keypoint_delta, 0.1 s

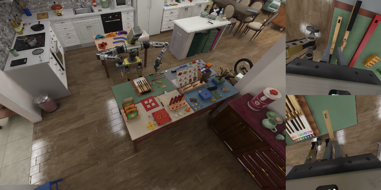R -268 1126 1256, 0 100 0, -94 0 -35, 8. L 257 1348 1505, 0 100 0, 42 0 -91, 21. Base. Camera 1407, 2 80 60, 100 -3 0

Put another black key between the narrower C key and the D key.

R500500500492500497508500503 L499505500501499500501499500
